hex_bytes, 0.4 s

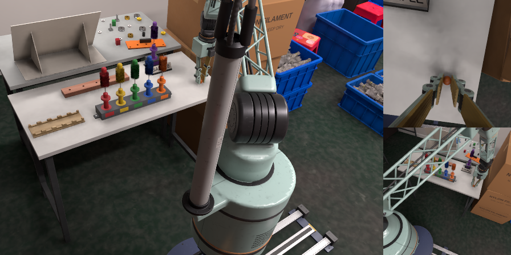R 171 1072 1601, 0 100 0, 82 0 58, 21. Base. Camera 1858, 8 67 74, 99 -11 0

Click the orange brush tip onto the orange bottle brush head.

80080079A800800800FFD800800800
